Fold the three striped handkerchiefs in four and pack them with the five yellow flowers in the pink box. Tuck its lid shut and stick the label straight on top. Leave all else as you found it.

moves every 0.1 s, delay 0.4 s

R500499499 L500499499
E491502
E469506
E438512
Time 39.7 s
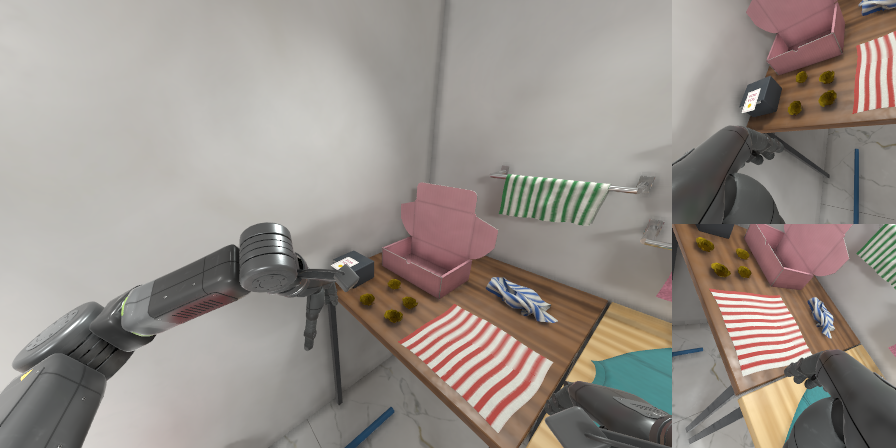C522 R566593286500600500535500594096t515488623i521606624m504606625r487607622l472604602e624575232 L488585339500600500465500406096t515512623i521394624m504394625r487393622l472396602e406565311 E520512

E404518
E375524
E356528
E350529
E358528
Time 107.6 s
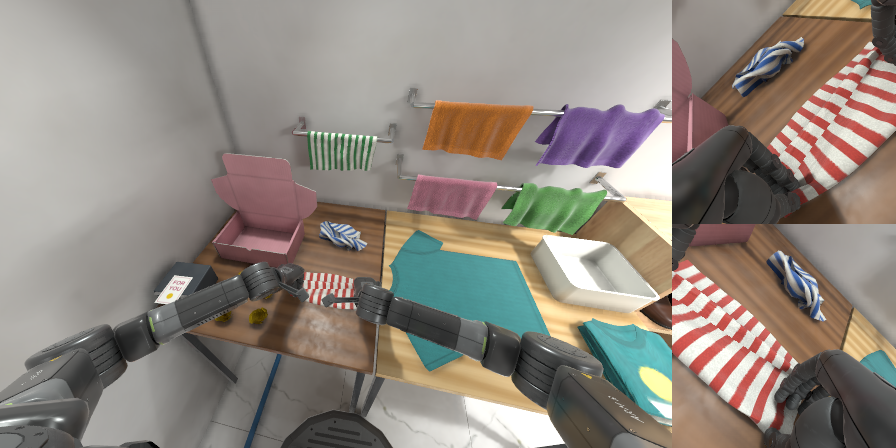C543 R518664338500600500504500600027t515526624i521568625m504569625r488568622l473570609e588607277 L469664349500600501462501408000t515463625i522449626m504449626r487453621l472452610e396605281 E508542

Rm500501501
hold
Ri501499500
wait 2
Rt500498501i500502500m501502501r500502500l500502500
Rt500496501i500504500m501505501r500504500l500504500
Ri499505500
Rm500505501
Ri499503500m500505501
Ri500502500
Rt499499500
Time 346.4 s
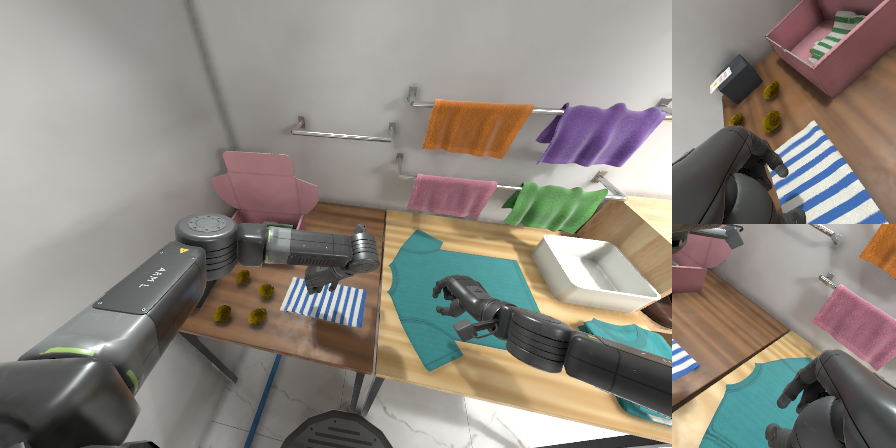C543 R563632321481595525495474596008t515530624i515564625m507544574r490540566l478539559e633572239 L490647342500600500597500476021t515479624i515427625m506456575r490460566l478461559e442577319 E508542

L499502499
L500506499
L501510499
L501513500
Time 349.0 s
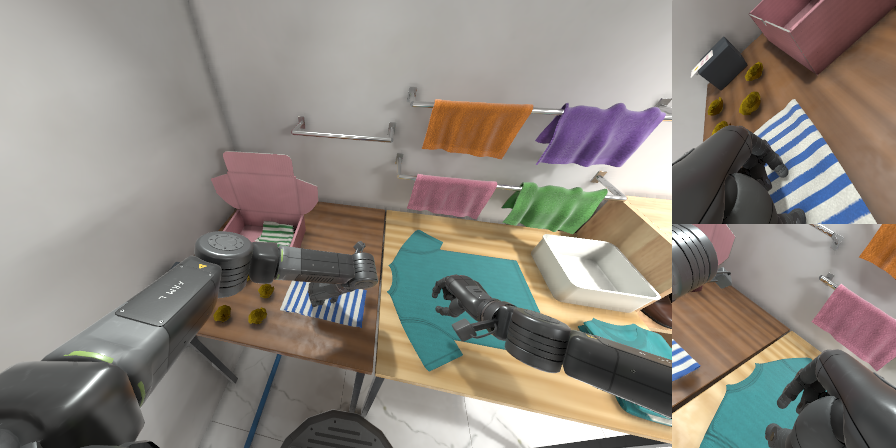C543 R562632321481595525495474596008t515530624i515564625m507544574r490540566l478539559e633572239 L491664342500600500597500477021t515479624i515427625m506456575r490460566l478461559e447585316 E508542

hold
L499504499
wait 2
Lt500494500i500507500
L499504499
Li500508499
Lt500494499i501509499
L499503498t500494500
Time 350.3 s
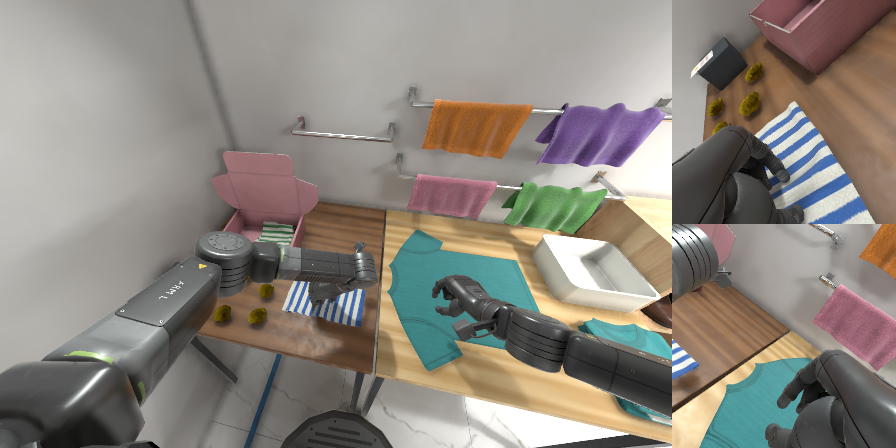C543 R562632321481595525495474596008t515530624i515564625m507544574r490540566l478539559e633572239 L491664343500600500597500477013t514474625i515435625m506456574r490460566l478461559e447585316 E508542

Li501505500
Lt501495500i501505500
Lt501494500i500501500
Lt501495499i501505499
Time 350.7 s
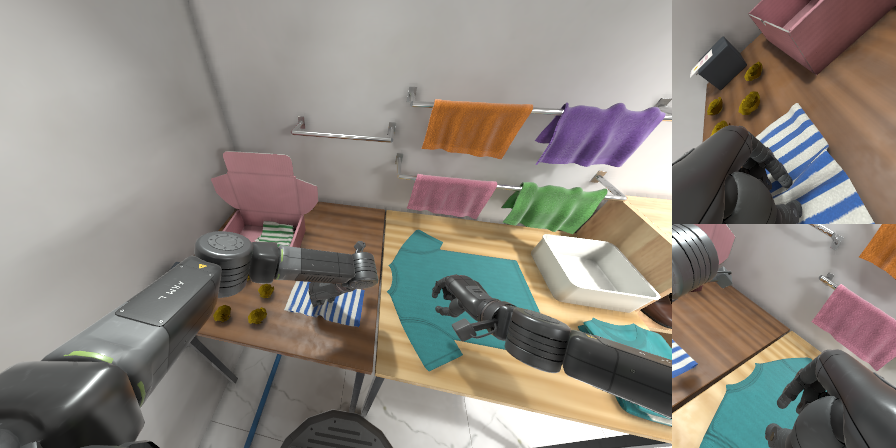C543 R562632321481595525495474596008t515530624i515564625m507544574r490540566l478539559e633572239 L491664342500600500597500477005t514469625i516441626m506456574r490460566l478461559e447585316 E508542

Lt501490497i501511497m500500498r500500498l501500499
L499504499t501487496i502515495m500500497r500500497l501500497
Lm500500497
Lt502490497m500500497r500500497l501500497
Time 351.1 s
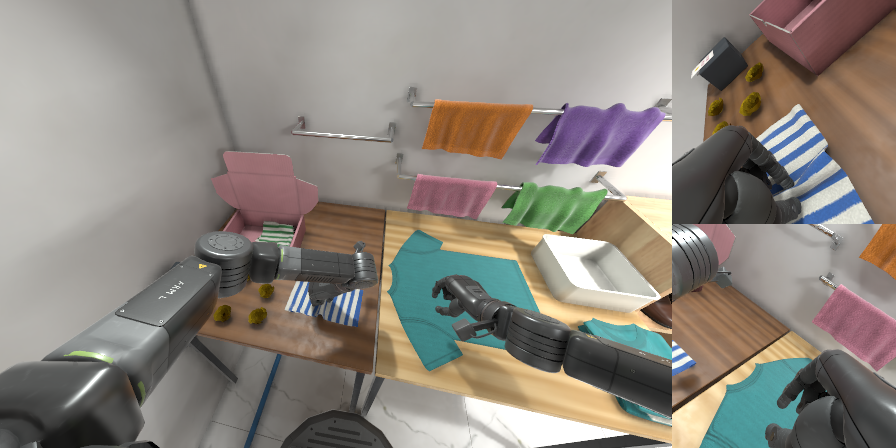C543 R562632321481595525495474596008t515530624i515564625m507544574r490540566l478539559e633572239 L491664343500600500597500477001t514467625i516444626m506456574r490460566l478461559e447585316 E508542

Lm500500497r500500497
Lm500500497l500500498
Lm500500497r500500497l500500498
Lm500500497l500500498
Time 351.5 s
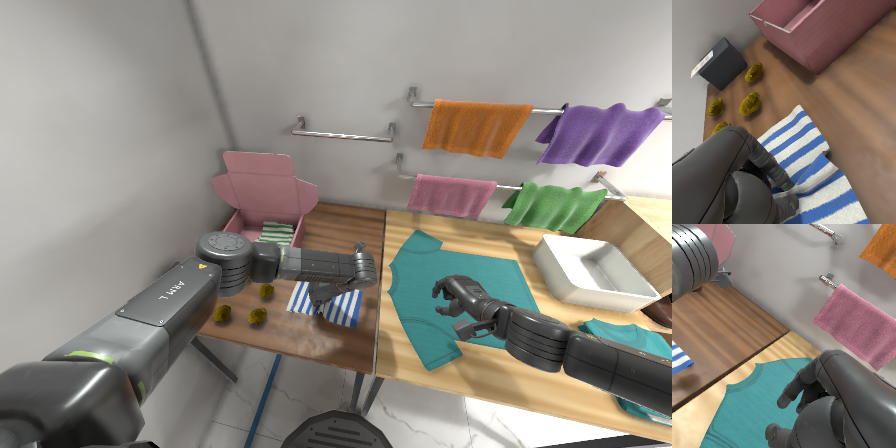C543 R562632321481595525495474596008t515530624i515564625m507544574r490540566l478539559e633572239 L491664343500600500597500477000t514463624i517448625m506456571r490460563l479461557e447585316 E508542

Lm500500497r500499497l500499498
Lm500500497l500499498
L499499500m500500497r500499498
L499497499m500499498r500499499l500499499
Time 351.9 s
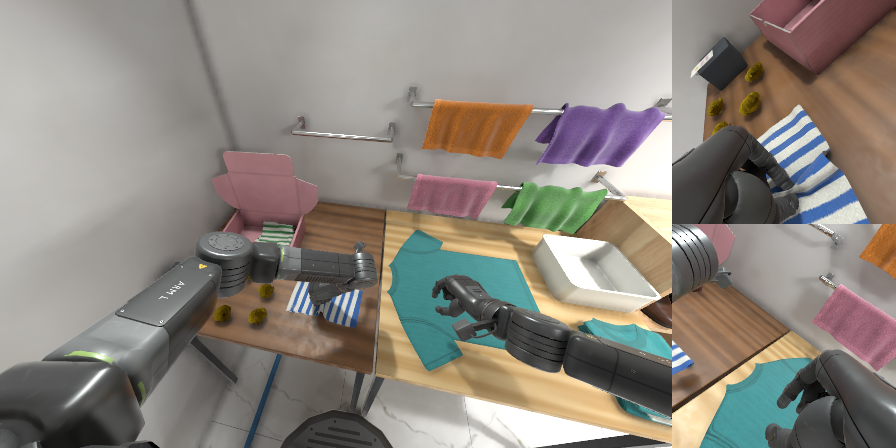C543 R562632321481595525495474596008t515530624i515564625m507544574r490540566l478539559e633572239 L491664343500600500597500477000t514463624i516448625m507456568r490460560l479460554e447585316 E508542

L499494499
L500488498m500499499r500499499l500499499
L500482499r500499499
L499479499r499499499
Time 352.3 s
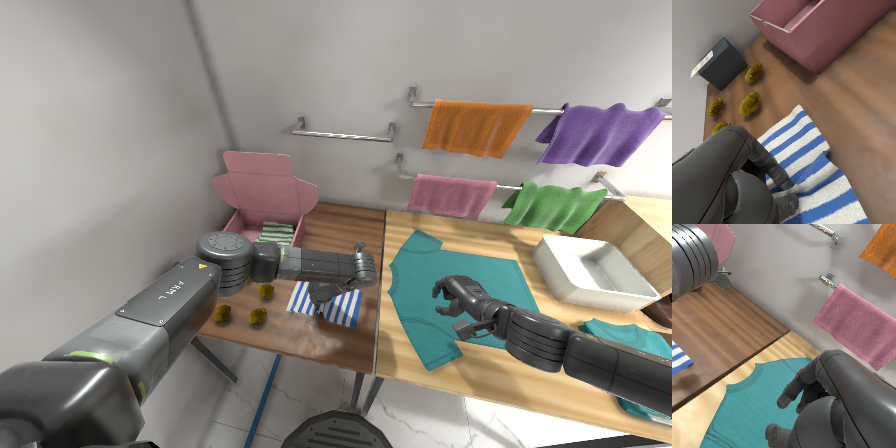C543 R562632321481595525495474596008t515530624i515564625m507544574r490540566l478539559e633572239 L491664342500600500597500477000t514463624i516448625m507456564r490459557l478459552e447585316 E508542

L499477500r499498499
L499477499
L499477499
L499477499
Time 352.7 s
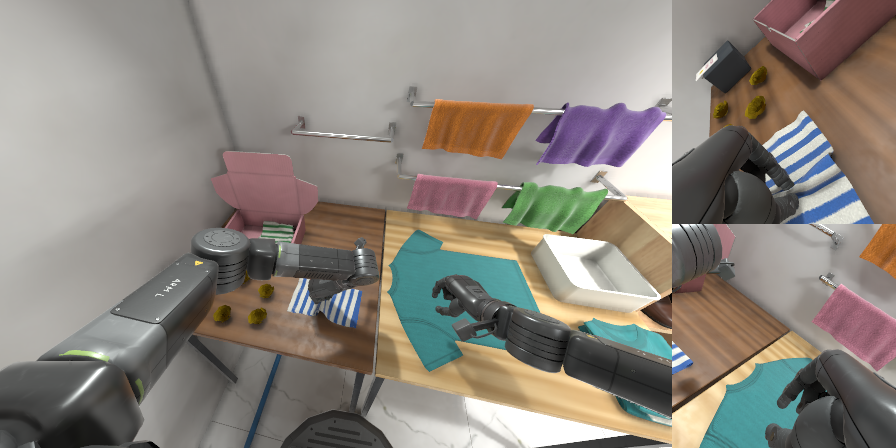C543 R562632321481595525495474596008t515530624i515564625m507544574r490540566l478539559e633572239 L491659342500600500597500477000t514463624i516448625m507455563r490458556l478458551e446584317 E508542

L499476500500501500500e498485505
L499477500500502500500e497484505
L498477500500502500500e497481505
L498477500499502500500e497478505
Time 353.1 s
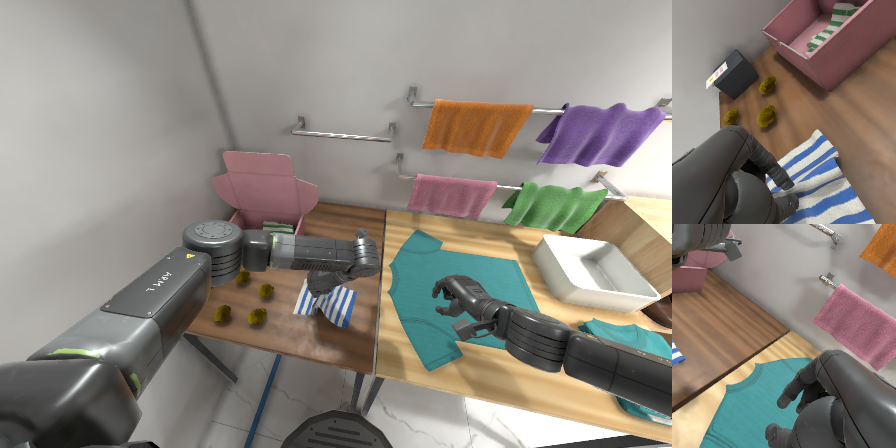C543 R562632321481595525495474596008t515530624i515564625m507544574r490540566l478539559e633572239 L491650342500600500597500477000t514463624i516448625m507455563r490457556l478458551e444580318 E508542

L498476500500502500500e500472506
L498477500500503500500e499472505
L499477500500503500500e499471504
L498478500e500472503
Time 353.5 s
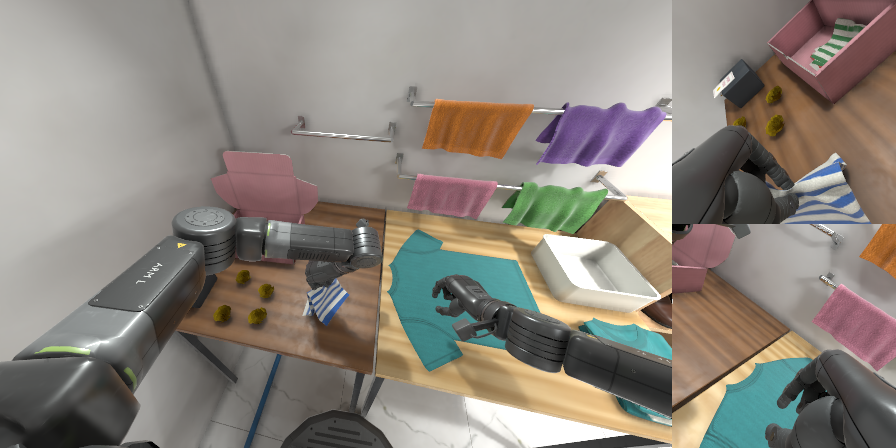C543 R563632321481595525495474596008t515530624i515564625m507544574r490540566l478539559e633572239 L491641342500600500597500474000t514463624i516448625m507455563r490457556l478458551e443574320 E508542

L498479500499502500500e500471502
L498482500e500475501
L498487500500501500500e502483501
L498493500e500490500
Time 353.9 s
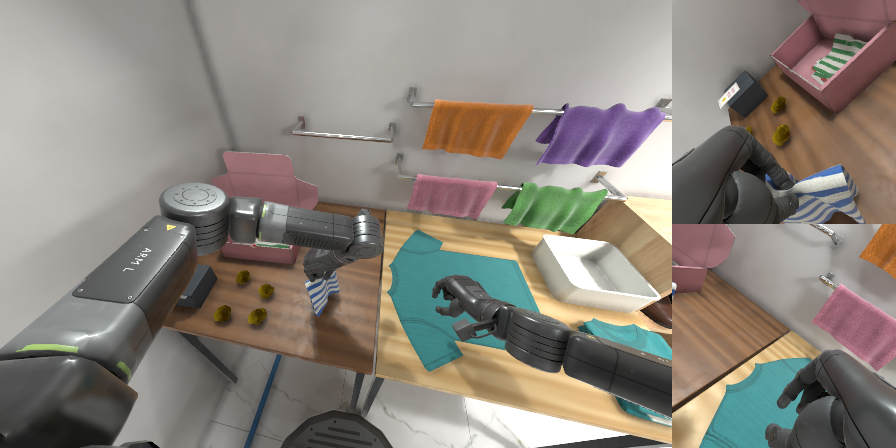C543 R563632321481595525495474596008t515530624i515564625m507544574r490540566l478539559e633572239 L491633342500600500596500471000t514463624i516448625m507455563r490457556l478458551e442563322 E508542

L499497499
hold
hold
hold
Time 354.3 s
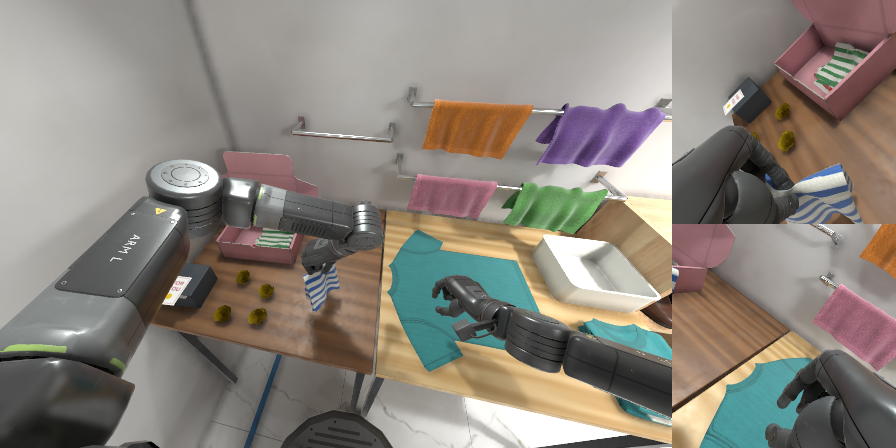C544 R562632321481595524495474596008t515530624i515564625m507544574r490540566l478539559e633571239 L490626343500600500595500469000t514463624i516448625m507455563r490457556l478458551e442553323 E508542

hold
hold
hold
hold
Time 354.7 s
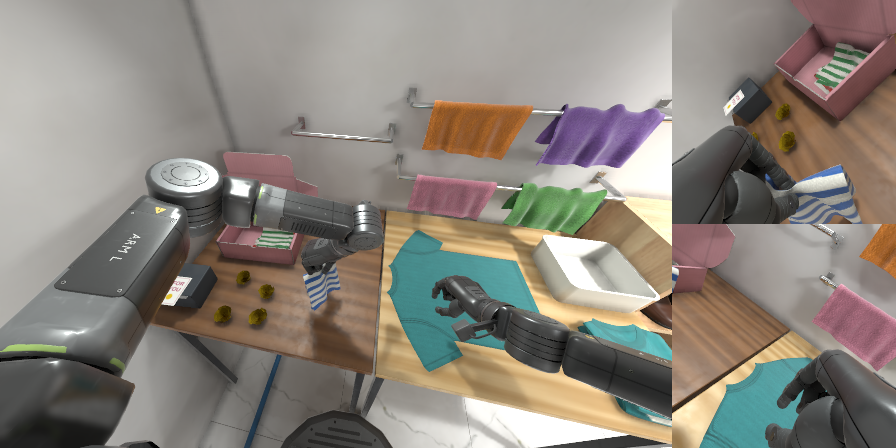C543 R563633321481595524495474596008t515530624i515564625m507544574r490540566l478539559e633572239 L490627343500600499595500469000t514463624i516448625m507455563r490457556l478458551e442553323 E508542

hold
hold
hold
hold
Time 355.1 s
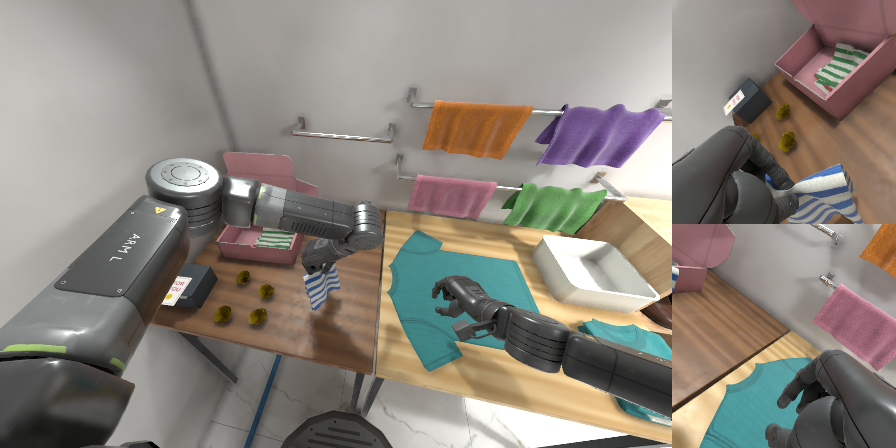C543 R562633321481595524495474596008t515530624i515564625m507544574r490540566l478539559e633572239 L490627343500600499595500469000t514463624i516448625m507455563r490457556l478458551e442553323 E508542

hold
L495496500500504500500
L490493501500507500500e491485499
L484490502501511501500e487477499
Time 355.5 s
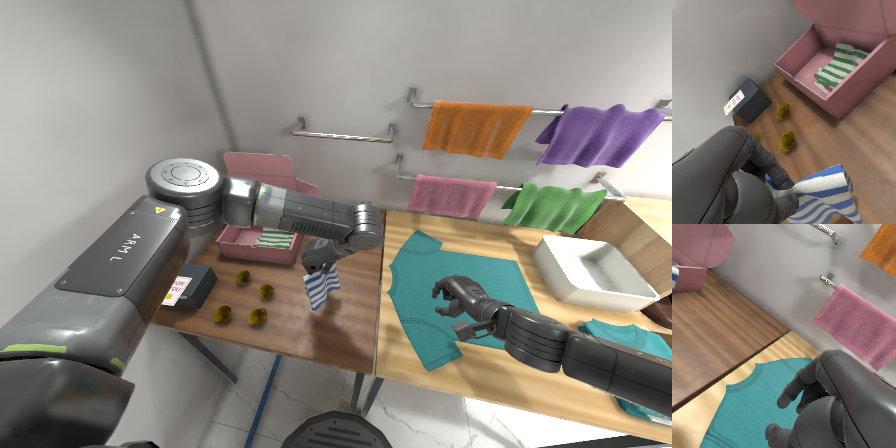C543 R563632321481595525495474596008t515530624i515564625m507544574r490540566l478539559e633572239 L490627343500600499595500469000t514463624i516448625m507455563r490457556l478458551e442553323 E508542

L481488503501513501500e481477497
L478488503501516501500e475484497
L477484506501517501500e471483494
L475490505501517501500e471487493
L475489505501517501500e469485491
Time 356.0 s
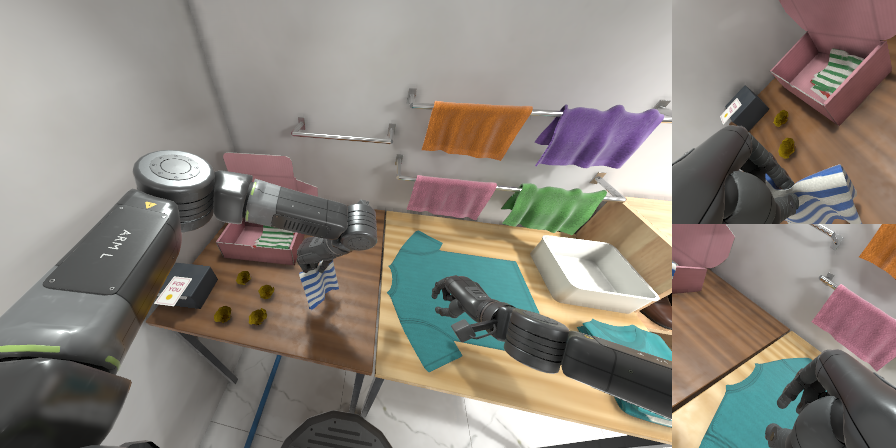C543 R562632321481595525495474596008t515530624i515564625m507544574r490540566l478539559e633572239 L487624343500600500592500461000t514463624i516448625m507455563r490457556l478458551e439548322 E508542

L476490505501517501500e469488490
L476491505501517501500e464494488
L475493505501517501500e464499487
L475494505501517501500e464497485
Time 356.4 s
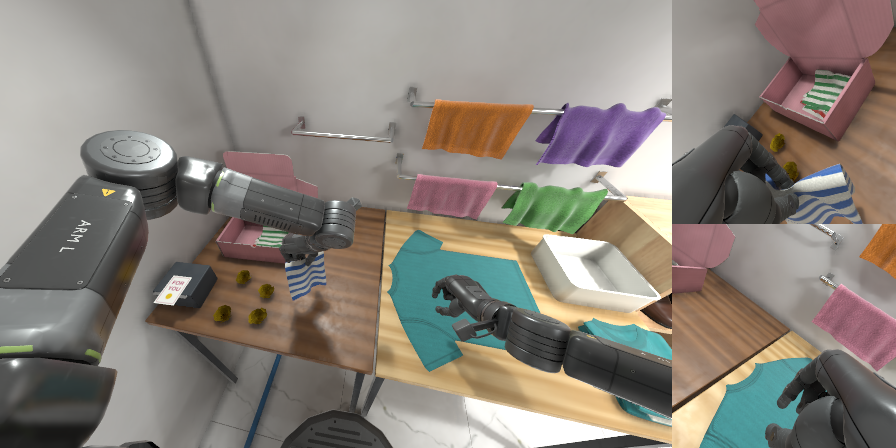C543 R563632321481595524495474596008t515530624i515564625m507544574r490540566l478539559e633572239 L479620346498600502581502442000t514463624i516448625m507455563r490457556l478458551e429541320 E508542

L475496506501517501500
L475500506501518500500
L475499508501518500500
L476499509501517500500
